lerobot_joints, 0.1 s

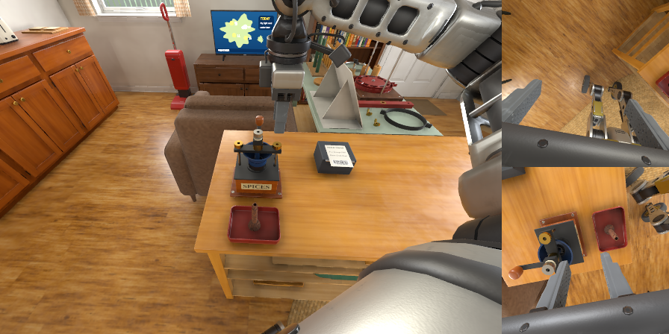R joints 104 58 -87 109 -78 101 172, 406 -250 322, 0 0 -100, -87 49 0, 40. L joints -25 136 38 94 131 -90 30, 417 288 426, 0 0 -100, 0 -100 0, 110. Torso joints 453. Base. Head -27 46. Camera 113 -36 547, 62 -31 -72, -45 -89 0
{"right_j1.pos": 104.2, "right_j2.pos": 57.8, "right_j3.pos": -87.1, "right_j4.pos": 109.5, "right_j5.pos": -78.0, "right_j6.pos": 101.3, "right_j7.pos": 172.3, "right_grip.pos": 37, "left_j1.pos": -25.3, "left_j2.pos": 136.3, "left_j3.pos": 38.2, "left_j4.pos": 94.4, "left_j5.pos": 131.1, "left_j6.pos": -90.0, "left_j7.pos": 29.9, "left_grip.pos": 100, "t1.pos": 452.7, "forward.pos": 0.0, "left.pos": 0.0, "turn_left.pos": 0.0, "pan.pos": -26.6, "tilt.pos": 45.7}

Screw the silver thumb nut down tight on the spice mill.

{"right_j1.pos": 120.3, "right_j2.pos": 59.1, "right_j3.pos": -105.3, "right_j4.pos": 113.5, "right_j5.pos": -71.7, "right_j6.pos": 93.9, "right_j7.pos": 172.3, "right_grip.pos": 37, "left_j1.pos": -25.4, "left_j2.pos": 136.3, "left_j3.pos": 38.2, "left_j4.pos": 94.4, "left_j5.pos": 131.1, "left_j6.pos": -90.0, "left_j7.pos": 29.9, "left_grip.pos": 100, "t1.pos": 452.9, "forward.pos": -0.2, "left.pos": 0.0, "turn_left.pos": 0.0, "pan.pos": -26.6, "tilt.pos": 45.7}
